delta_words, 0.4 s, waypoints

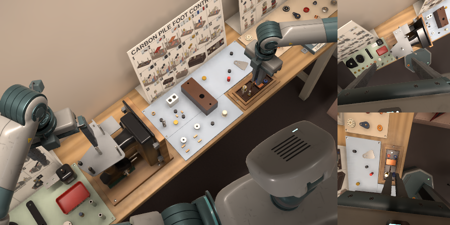R 229 1165 690, 0 100 -1, 63 0 -77, 12. L -338 860 321, 0 100 0, 94 0 33, 128. Base. Camera 1260, -8 90 44, 100 9 0

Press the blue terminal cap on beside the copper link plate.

R right 45 down 39 away 40 tipaway 0 close 11 L right 0 tipaway 0 B500500500
